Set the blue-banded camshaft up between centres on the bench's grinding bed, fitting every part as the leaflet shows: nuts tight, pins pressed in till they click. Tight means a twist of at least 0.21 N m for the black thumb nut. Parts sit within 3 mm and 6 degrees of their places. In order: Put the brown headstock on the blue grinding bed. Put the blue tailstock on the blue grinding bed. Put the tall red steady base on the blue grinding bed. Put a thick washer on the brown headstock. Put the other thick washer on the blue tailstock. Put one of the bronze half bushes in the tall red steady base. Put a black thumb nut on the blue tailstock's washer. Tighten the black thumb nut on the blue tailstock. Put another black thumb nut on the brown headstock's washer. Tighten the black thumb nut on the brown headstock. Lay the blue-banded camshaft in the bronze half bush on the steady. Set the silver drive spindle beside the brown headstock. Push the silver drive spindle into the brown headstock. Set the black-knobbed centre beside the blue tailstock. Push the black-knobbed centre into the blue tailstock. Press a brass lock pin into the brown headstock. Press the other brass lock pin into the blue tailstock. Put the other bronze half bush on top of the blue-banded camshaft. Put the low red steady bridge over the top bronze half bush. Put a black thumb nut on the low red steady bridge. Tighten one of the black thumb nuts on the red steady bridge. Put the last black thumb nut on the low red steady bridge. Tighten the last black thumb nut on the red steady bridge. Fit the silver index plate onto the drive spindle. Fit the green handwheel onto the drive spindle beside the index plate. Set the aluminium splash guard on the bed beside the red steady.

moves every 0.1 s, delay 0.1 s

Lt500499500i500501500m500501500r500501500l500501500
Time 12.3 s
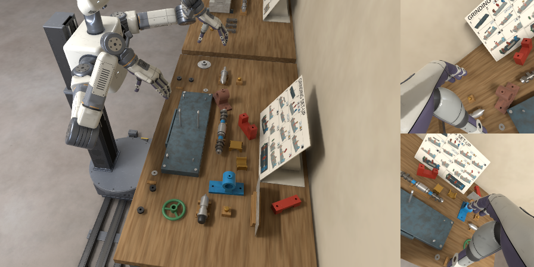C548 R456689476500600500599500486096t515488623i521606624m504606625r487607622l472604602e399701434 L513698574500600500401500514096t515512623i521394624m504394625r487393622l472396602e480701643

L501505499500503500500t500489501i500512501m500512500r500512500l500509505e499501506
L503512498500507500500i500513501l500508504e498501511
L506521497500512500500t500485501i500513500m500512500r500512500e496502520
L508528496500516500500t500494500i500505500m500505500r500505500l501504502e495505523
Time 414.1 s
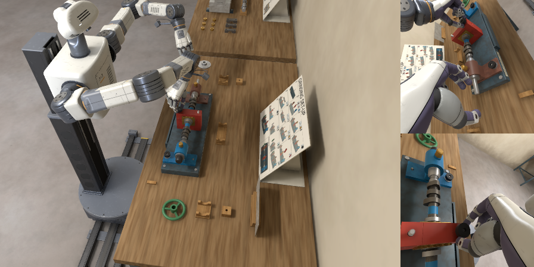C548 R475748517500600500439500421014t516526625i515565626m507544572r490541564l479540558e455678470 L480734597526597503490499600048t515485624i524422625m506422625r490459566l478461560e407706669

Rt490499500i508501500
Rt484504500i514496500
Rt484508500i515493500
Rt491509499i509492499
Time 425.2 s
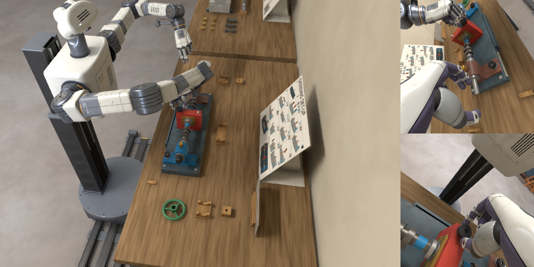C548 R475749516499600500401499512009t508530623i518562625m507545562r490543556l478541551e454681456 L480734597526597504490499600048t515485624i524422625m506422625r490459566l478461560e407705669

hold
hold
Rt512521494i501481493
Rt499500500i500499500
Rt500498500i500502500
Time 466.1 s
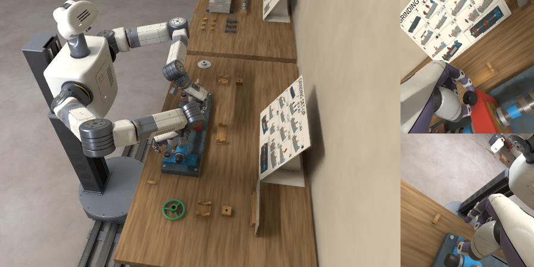C548 R466740447500600500401500515022t515521624i515572625m506544574r490540566l479539560e423679410 L497748513500600500401500514005t503468624i526440625m506456569r490458562l479459556e474699601

Lt497498500i503503500
Lt496501500i503499500
Lt496503500i503497500
Lt500504500i500495500
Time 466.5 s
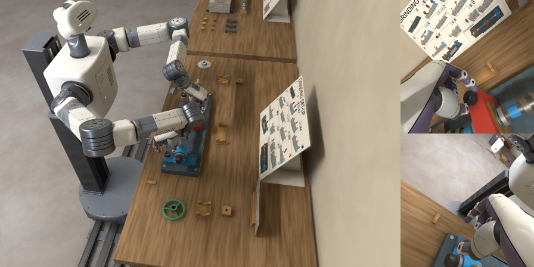C548 R466740447500600500401500515022t515521624i515572625m506544574r490540566l479539560e423679410 L497748513500600500401500514004t498468624i531441625m506456569r490458562l479459556e474699601

Lt507507500i494493500
Lt514508500i488493500
Lt514507500i486495500
Lt510500499i491501499
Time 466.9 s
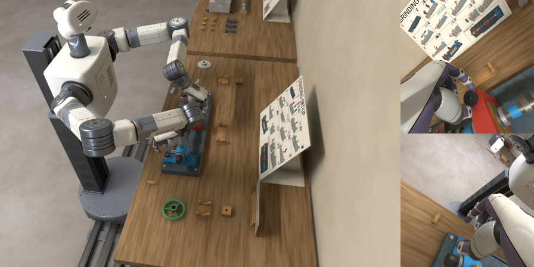C548 R466740447500600500401500515022t515521624i515572625m506544574r490540566l479539560e423679410 L497748513500600500401500514016t510476624i520433625m506456569r490458562l479459556e474699601

Lt505491498i497510498
Lt503483497i501517496
Lt498483496i502518495
hold
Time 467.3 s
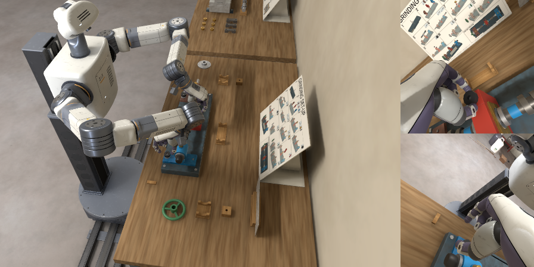C548 R466740447500600500401500515022t515521624i515572625m506544574r490540566l479539560e423679410 L497748513500600500401500514011t514472624i515437625m506456569r490458562l479459556e474699601

Lt498483496i504517495
Li504517494
Lt499482496i504517494
Lt500481496i503518494
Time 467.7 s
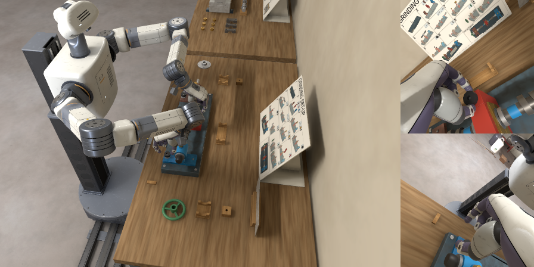C548 R466740447500600500401500515022t515521624i515572625m506544574r490540566l479539560e423679410 L497748513500600500401500514010t509471624i519438625m506456569r490458562l479459556e474699601

Lt500480496
Li500518494
Lt504481497i498518494
Lt497497500i503503500
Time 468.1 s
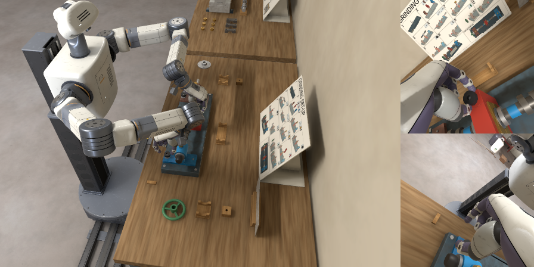C548 R466740447500600500401500515022t515521624i515572625m506544574r490540566l479539560e423679410 L497748513500600500401500514004t502467624i526441625m506456569r490458562l479459556e474699601

Lt497500500i504500500
Lt496502500i505498500
Lt498503500i502497500
Lt503506500i496494500
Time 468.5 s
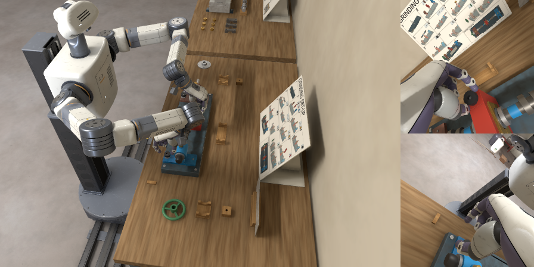C548 R466740447500600500401500515022t515521624i515572625m506544574r490540566l479539560e423679410 L497748513500600500401500514006t498469624i532440625m506456569r490458562l479459556e474699601

Lt511508500i489492500
Lt515507500i486493500
Lt512503500i489498500
Lt507494499i495506499
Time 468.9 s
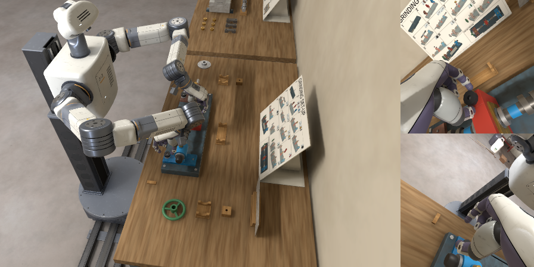C548 R466740447500600500401500515022t515521624i515572625m506544574r490540566l479539560e423679410 L497748513500600500401500514017t512476624i517432625m506456569r490458562l479459556e474699601

Lt503485497i499515496
Lt502482496i502518495
Lt498484496i502517495
L500500500t498484496i503517495
Lt498483496i504517495
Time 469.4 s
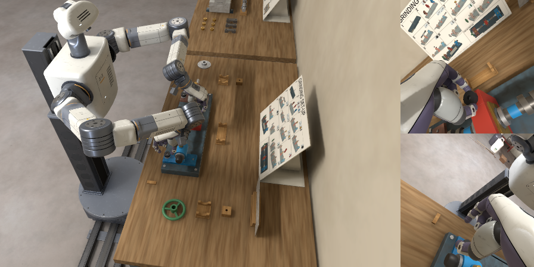C548 R466740447500600500401500515022t515521624i515572625m506544574r490540566l479539560e423679410 L497748513500600500401500514011t513472624i516437625m506456569r490458562l479459556e474699601

Lt498482496i504517494
Lt499481496i504518494
Lt500480496
Lt501480496i501518494
